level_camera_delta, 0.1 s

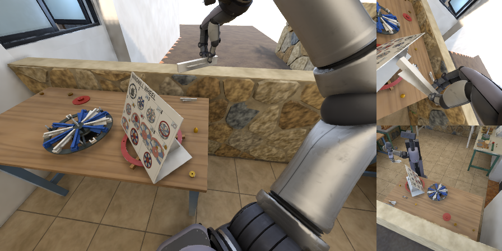R 55 117 379, 0 100 0, -43 0 90, 5, tips 13 29 104, 21 47 105, 6 47 105, -8 36 47. Base. Head -26 46. Camera 538, 0 72 70, 100 0 0

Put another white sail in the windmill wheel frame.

R501500501500500501495t502514495i498494498m499494497r500500500 B497530508
